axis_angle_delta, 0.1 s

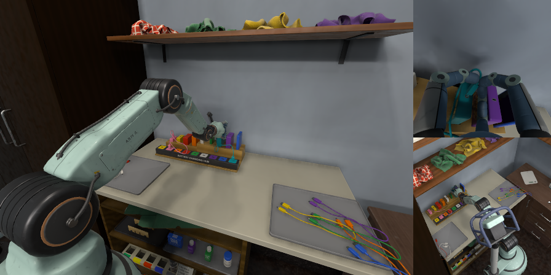R 846 -66 166, 96 -14 -23, -14 -99 1, 3, tips 0 -14 132, 1 1 132, -10 6 131. Base. Camera -144 -360 551, 85 35 -40, 38 -93 0

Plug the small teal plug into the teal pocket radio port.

position: -0.7 0.2 -0.8; rotation: 0.15 0.97 0.21 3.4; gripper: 0.0; thumb: 0.0 0.7 -0.4; index: -0.8 -0.6 -0.8; middle: 0.7 -0.4 -0.5
base: 0.0 0.0 0.0
